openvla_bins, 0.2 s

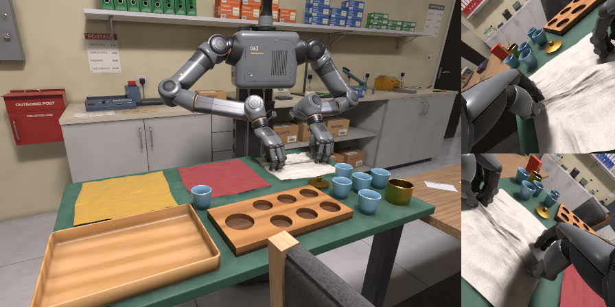R 158 36 990, 4 93 36, 47 30 -83, 43, tips 17 18 124, 26 76 125, 6 81 124, -15 75 121. L 331 20 1040, -5 95 32, -36 -31 88, 3, tips 17 -38 123, 24 -56 125, 6 -59 124, -13 -52 121. Base. Camera 381, 1 -94 -34

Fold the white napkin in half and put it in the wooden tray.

128 128 128 128 128 128 98 128 130 128 128 126 128 128 126 128 128 126 128 128 128 128 128 128 128 7 128 128 128 128 128 128 128 128 128 128 128 128 128 128 128
